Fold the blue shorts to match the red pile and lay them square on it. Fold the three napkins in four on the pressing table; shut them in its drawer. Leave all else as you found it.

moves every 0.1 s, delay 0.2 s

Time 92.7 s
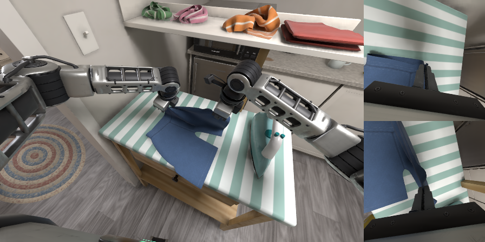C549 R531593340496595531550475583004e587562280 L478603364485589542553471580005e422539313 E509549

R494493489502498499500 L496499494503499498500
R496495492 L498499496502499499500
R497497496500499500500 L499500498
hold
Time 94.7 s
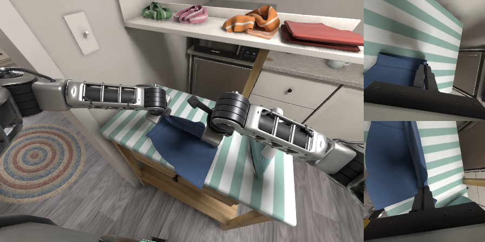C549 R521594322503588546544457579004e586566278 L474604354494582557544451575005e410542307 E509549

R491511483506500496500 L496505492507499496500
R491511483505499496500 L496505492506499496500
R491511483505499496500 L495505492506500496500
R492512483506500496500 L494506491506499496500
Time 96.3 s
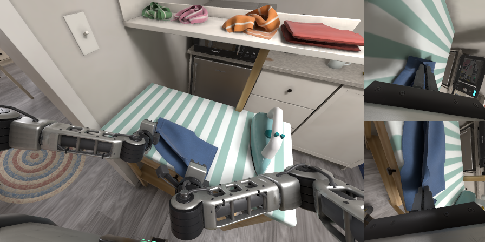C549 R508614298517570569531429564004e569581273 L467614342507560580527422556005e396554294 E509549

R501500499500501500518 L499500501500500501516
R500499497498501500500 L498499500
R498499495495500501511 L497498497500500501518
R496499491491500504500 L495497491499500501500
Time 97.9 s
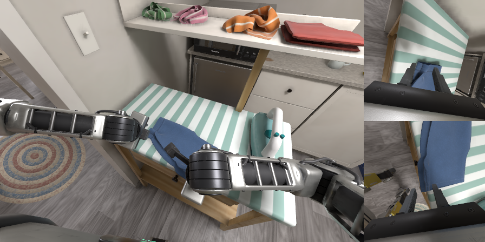C549 R507604287497596527543477587041e575577275 L458604332495582557539449577043e391542294 E509549

R509490506495500502500e515481507 L501490508493499503500
R505495503e508488505 L500495505
R501498501
hold
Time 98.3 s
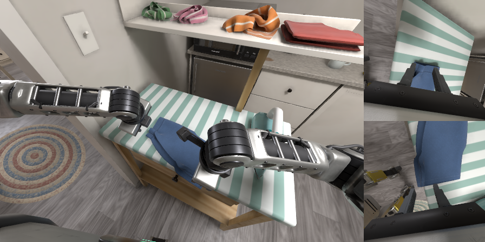C549 R512598290493598518544487589045e584568278 L458598336490588546541461583043e394537298 E509549

hold
R499502505499500500495 L504502504498501500497
R498503509498500499486e499492506 L508504508495501500487
R497506513496501499500e499486510 L511506514491501500500
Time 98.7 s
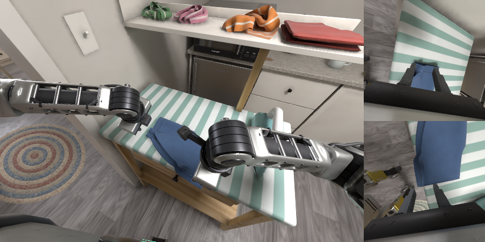C549 R512598290493598518544487589045e584567279 L459598336490588546541462583043e394537298 E509549

R496509516495501498489e497486511 L514509517489501500489
R496511517495500498500e494492508 L515511517487501501500
R496513516494500498490 L514513515486501500490
R497515513494501498500 L512515512486501500500
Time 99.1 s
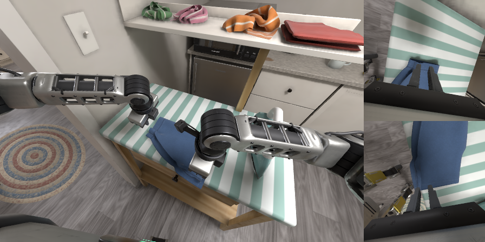C549 R510601296496599512544491589020e583562282 L464601342490594533542474587019e400537303 E509549

R497516510495500498491 L509517508486501500492
R499518506495500498500 L506518504488501500500
R500519502496500499500 L503518501490501500500
R500520500498500499500 L501519500
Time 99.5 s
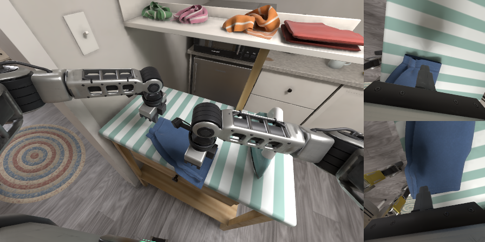C549 R509608301499600503544498590000e580562284 L469608347490599512544494590000e410540308 E509549

R500519500 L500520500499500500500
R500516500 L499517500
R500512500 L500512500
R500506500 L500506500
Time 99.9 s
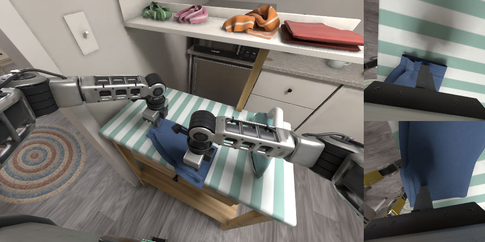C549 R509617302500600500544500590000e578566283 L469617347489599505544500590000e415544309 E509549

hold
R500500500
hold
R500500500500500500510 L500501500500500500512
R499500498 L499501497
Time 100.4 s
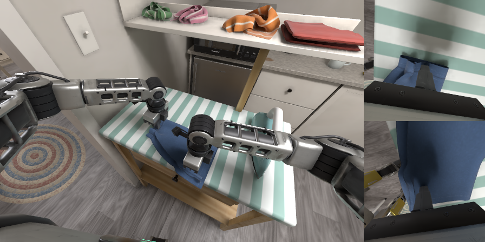C549 R509619302500600500544500590000e578567282 L469619347490599506544500590000e415545309 E509549

R498500496500500500511 L497501495500500500518
R497500494 L496501494
R497501494500500500511 L496501494500500500512
R497501494 L497501493
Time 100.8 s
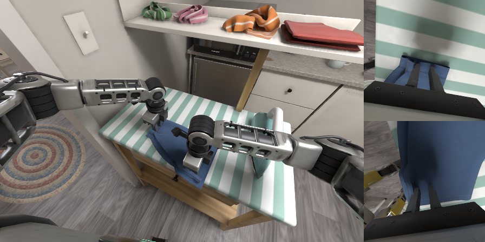C549 R508619301500600500544500590021e578567282 L469619346490599506544499590024e414545308 E509549

R497500495500500500510 L497501493499500500513
R498500495 L496501493
R498500495 L497501494
L498501496
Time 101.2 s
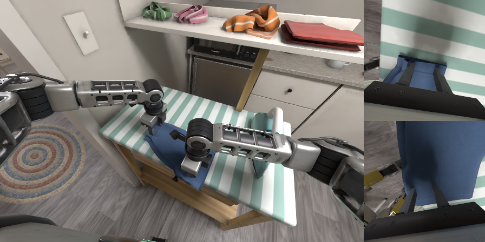C549 R507619298500600500545500590042e577568282 L467619344490599505544500590048e412545307 E509549

hold
hold
hold
R499493500 L500494500
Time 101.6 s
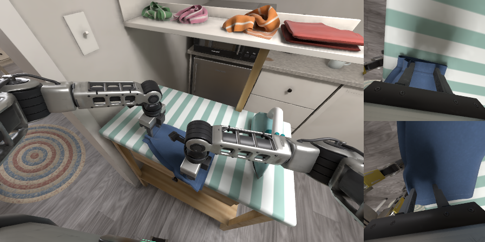C549 R507619297500600500544500590042e577568282 L467619342490599505544500590048e410545307 E509549

R499484500 L500487500
R500475500501499500500 L499482500
R503468500503498499505 L499480500500500500503e496487501
R509463500506496498500e508474512 L499481500
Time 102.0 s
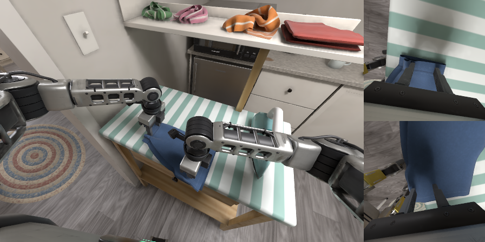C549 R507614297500600501544499590042e577567282 L466615342490599505544500590048e410544307 E509549

R515461498509493498504e516458515 L498485500
R522462495510493497500e522450512 L496488499
R527463493510493497503e525455504 L495489499500500500503
R531467494510493497500e529460496 L496490500
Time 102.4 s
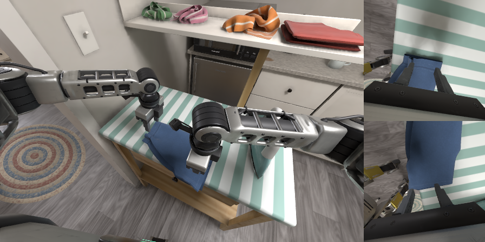C549 R511598296502599512537488592051e581555287 L466608342490599505545500590051e408540307 E509549

R532472494509493497500e529467490 L496493500
R532477495507493496500e527476486 L496495500
R531482496506493496500 L497496499500500500503
R526487499504495496500 L498496500
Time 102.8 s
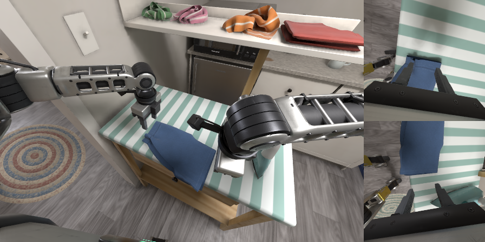C549 R525584293504596527526473593054e593538286 L463604342490599505544500590054e406538306 E509549

R514493500 L498496500
R503498501500499499500 L498498500
hold
R500501500
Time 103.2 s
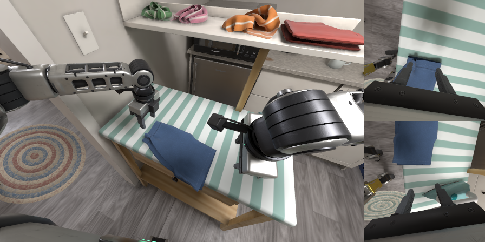C549 R534579293507595532519467593054e602532280 L462602341490599505545500590057e405537306 E509549

hold
hold
hold
L503500503503500499500
L506500506506500498500
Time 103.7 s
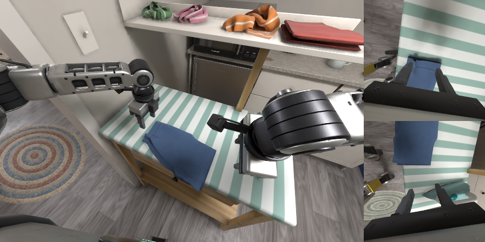C549 R534579293507595532519467593054e602532280 L462602341490599505545500590057e405537306 E509549

L508501508508500496500
L509503511511500494500
L508505511514500492500
L508506509515500492497
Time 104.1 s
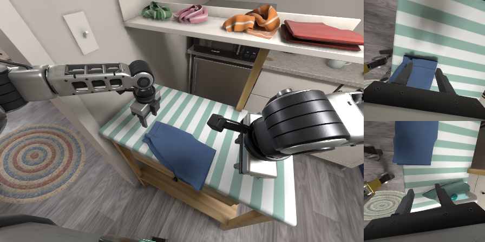C549 R534579293507595532519467593054e602532280 L465602344493599513544491589057e404537305 E509549

L506507506514500493500
L504509504512500494500
L501513500507500496500
L499516496
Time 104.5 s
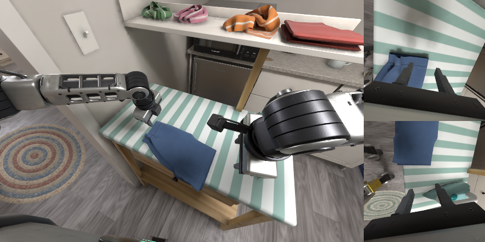C549 R534579293507595532519467593054e602532280 L468605348504594534542468585054e400540302 E509549

L496515493
L495511490
L493508486
L492506485
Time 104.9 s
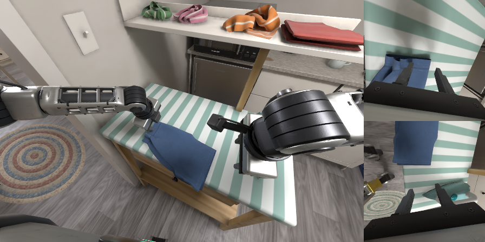C549 R534579293507595532519467593054e602532280 L468611346508592539541461583054e398543300 E509549

L493505485
L494505487
L495505490
L497504493
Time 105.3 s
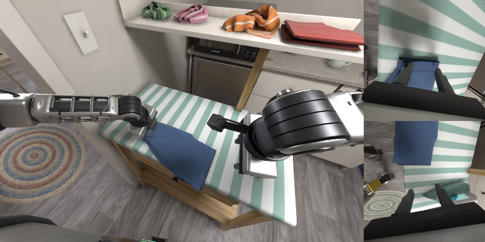C549 R534579293507595532519467593054e602532280 L465614340508592539541461583054e394544296 E509549

L498502497
hold
hold
L500491501500500500504
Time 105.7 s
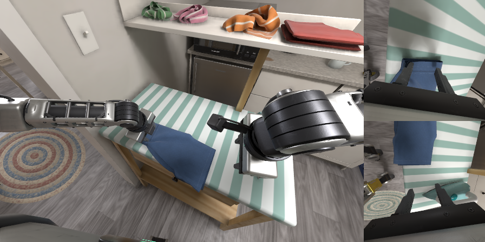C549 R534579293507595532519467593054e602532280 L463615337508592539541461583054e393545295 E509549

L500482501500501500508
L501482501500504500500e497489500
L502488501499507501504e499489502
L503494500498511502500
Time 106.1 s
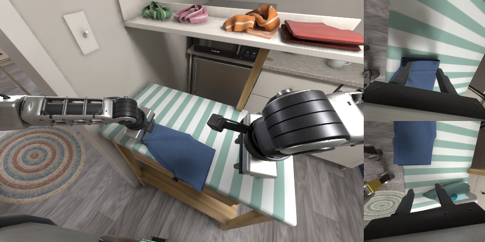C549 R534579293507595532519467593054e602532280 L463611337508592539541461582062e392543295 E509549

L503498499497515504504
L503500499497516504500
L504501498498516504504
L505500498498516504500
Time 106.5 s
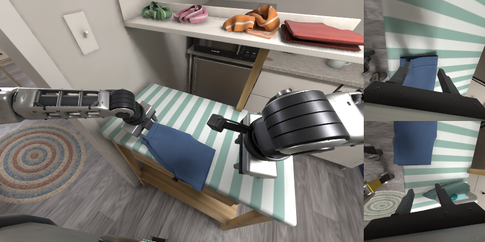C549 R534579293507595532519467593054e602532280 L464608337511593535556465576070e392540295 E509549

L506500497497516504504
L506500497497515504500
L506500497498515504504
L507500497498516503500
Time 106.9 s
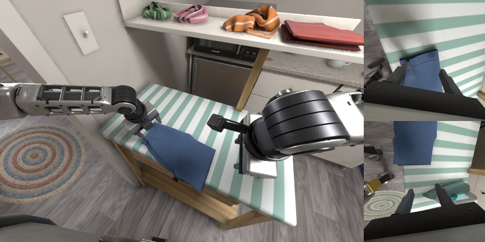C549 R534579293507595532519467593054e602532280 L466608336513595529575472560078e393538297 E509549

L508501496497516503504
L509501496497516504500
L510500495497516504503
L510500495498516504500
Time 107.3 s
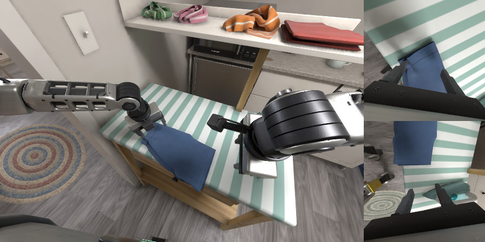C549 R534579293507595532519467593054e602532280 L469608335514597522588478542086e396538299 E509549

L510500495498515504504
L511500494497515504500
L512500493497516504504e515495510
L513500493498516504500
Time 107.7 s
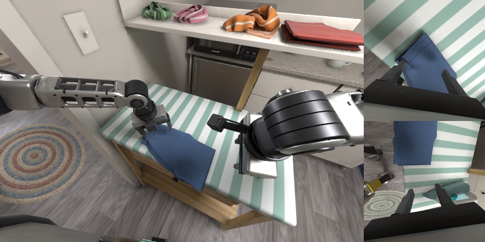C549 R534579293507595532519467593054e602532280 L474608332512598515597485520093e400537303 E509549

R500500500 L513500493498516504504
L513500493497516504500
L514500492497515503504
L515500491497515503500
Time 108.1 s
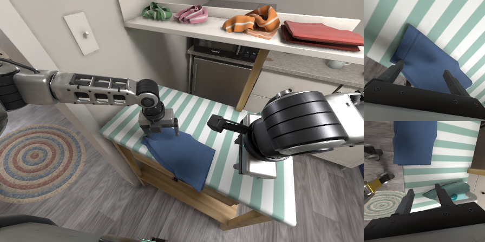C549 R534580293507595532519467593054e602532280 L479609329508599509600492495101e407536307 E509549

L516500491498516504503
L516500491498515504500
L514500491498513503500
L510500493498510502500
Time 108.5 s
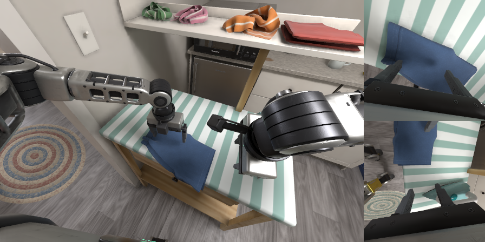C549 R534580293507595532519467593054e602532280 L486609326504600503596497472108e415536311 E509549

L508500495499507502500
L504500497500504501500
L501500499
hold
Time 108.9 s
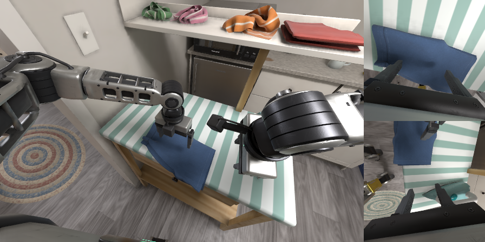C549 R534580293507595532519467593054e602532280 L491609322500600500590500457108e421536313 E509549

hold
L500503500
L500507500
L500512500
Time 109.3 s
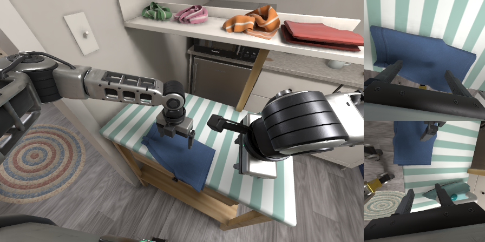C549 R534580293507595532519467593054e602532280 L491609322500600500590500456108e422536313 E509549

L500515500
L500517500
L500516500
L500513500
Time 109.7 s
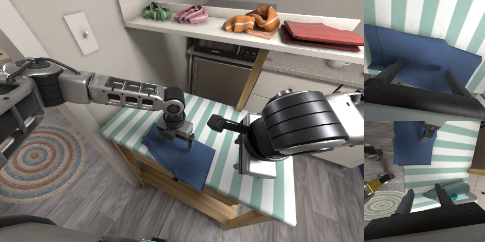C549 R534580293507595532519467593054e602532280 L491614322500600500590500456108e422539313 E509549

L500509499
L500504500
L500501500
hold
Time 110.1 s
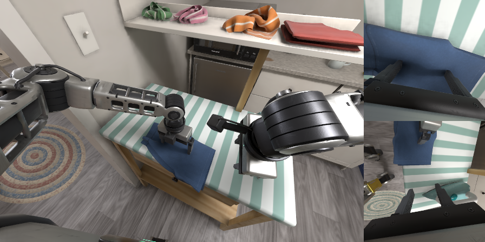C549 R534580293507595532519467593054e602532280 L491619322500600500590500456108e423542312 E509549

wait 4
L501501502499498500500
L502501505499496500500
L504501509500493500500
L505501513500491500500
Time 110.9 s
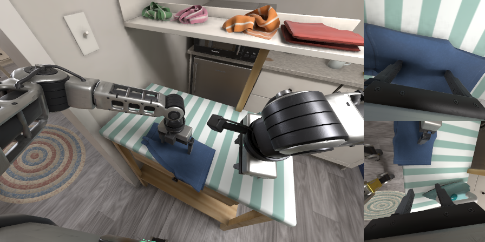C549 R534580293507595532519467593054e602532280 L491619322500600500590500457108e423542312 E509549

L505501515500489500500
L506501515500488500500
L505501513500487500500
L504501510500487500500
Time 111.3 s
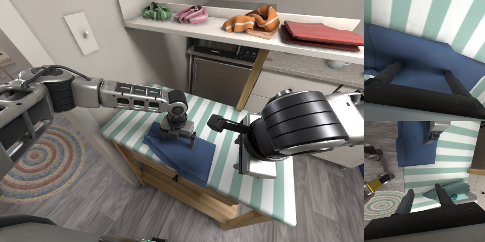C549 R534580293507595532519467593054e602532280 L493620327500600499595500469108e426543313 E509549

L503501507501487500500
L501501504501487500500
L500501501500487500500
L499502500500487500500
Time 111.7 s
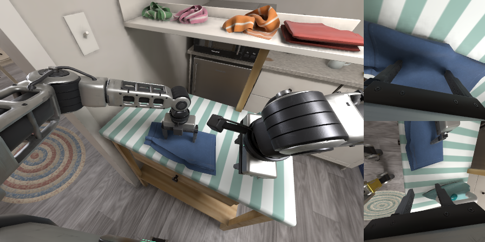C549 R534580293507595532519467593054e602532280 L495620332500600499599500488108e429544313 E509549

L499501501500487500500
L499501500500487500500
L499501500500487500500
L499501500500487500500
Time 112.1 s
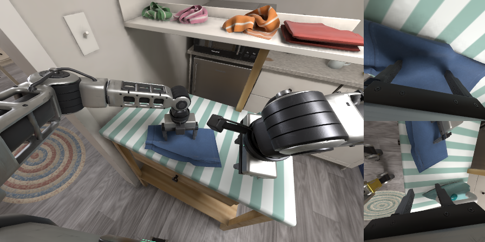C549 R534580293507595532519467593054e602532280 L495620333500600500600500508108e428545313 E509549

L499502500500486500500
L498502500500486500500
L498501500500487500500
L498501500500487500500
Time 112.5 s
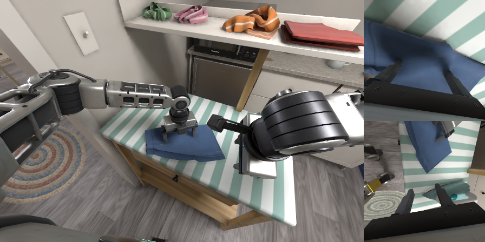C549 R534580293507595532519467593054e602532280 L495620333500600500596500528108e428545313 E509549

L499502501500487500500
L499502501500487500500
L499501500500487500500
L498501499500487500500
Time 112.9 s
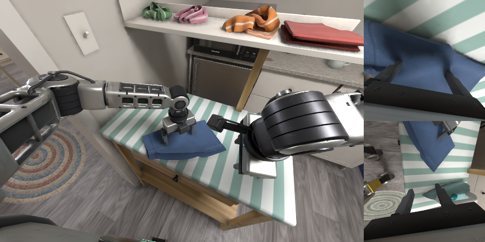C549 R534580293507595532519467593054e602532280 L494620333500600500589500546108e427546312 E509549

L498502499500487500500
L498502500500487500500
L497501499500487500500
L497501497500487500500
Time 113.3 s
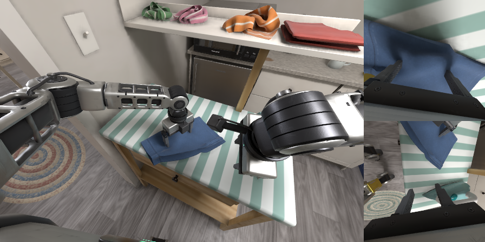C549 R534580293507595532519467593054e602532280 L493620333501600500578500563108e427547312 E509549

L496501495500487500500
L495501493500487500500
L495502491500487500500
L495502491500488500500
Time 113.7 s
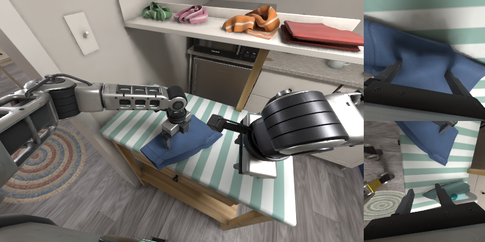C549 R534580293507595532519467593054e602532280 L492620332501600500564500577108e425548311 E509549

L495501492500490500500
L496501494499493500500
L498502497
L499502498500499500500
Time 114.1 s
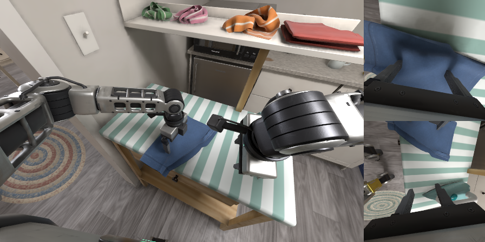C549 R534580293507595532519467593054e602532280 L490620329501600500550499587108e422549310 E509549

hold
hold
hold
hold
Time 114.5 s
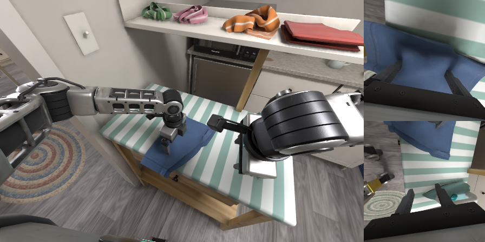C549 R534580293507595532519467593054e602532280 L490620328501600500547500588108e421549310 E509549

hold
L499501498
L498501496500499501500
L497501495
L498501495500499501500
L498501497
hold
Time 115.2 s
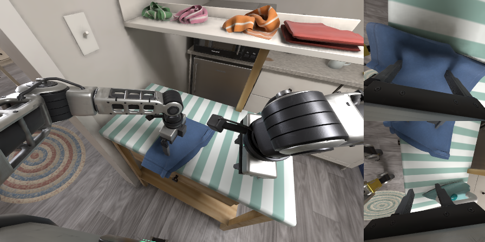C549 R534580293507595532519467593054e602532280 L489620327500600500546500589108e421549310 E509549

hold
hold
L500492499499500500496
L500483499500500500490
L500480500503500498500
